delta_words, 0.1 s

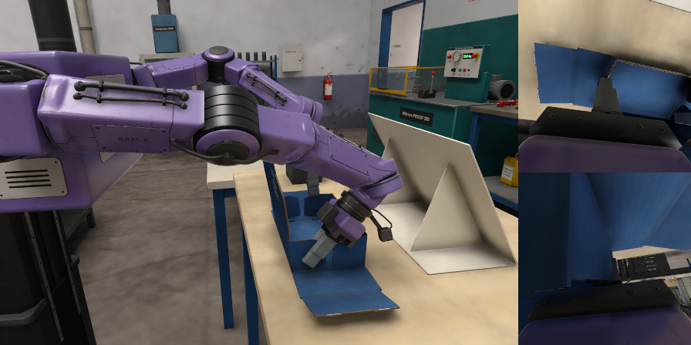R 90 379 586, -63 77 -8, 12 0 -99, 6. L 134 329 831, 12 99 2, 13 0 -99, 0. Base. Camera 413, -1 31 95, 100 4 0

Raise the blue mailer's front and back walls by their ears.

R right 2 down 4 tipleft 3 close 2 L up 15 away 1 tipaway 0 open 3 B500500500
